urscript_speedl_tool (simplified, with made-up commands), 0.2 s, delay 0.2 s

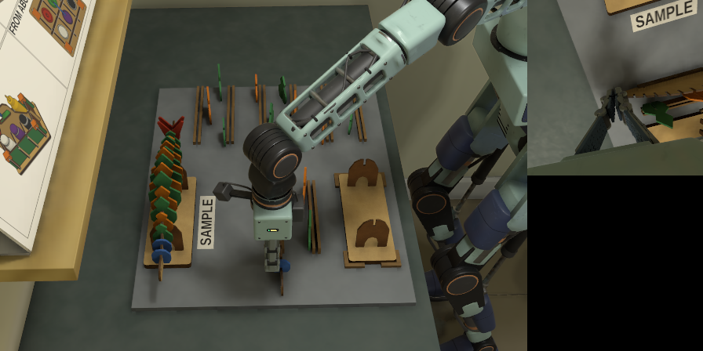R 6 1028 787, 0 100 6, -2 -6 100, 3. Base. Camera 1097, -1 72 70, 100 1 0

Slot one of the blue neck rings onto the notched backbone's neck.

speedl(in_tool([0.002, -0.001, 0.004, 0.00, 0.00, 0.00]), a=5)
rq_move(255)
set_base([0.000, 0.000, 0.00])
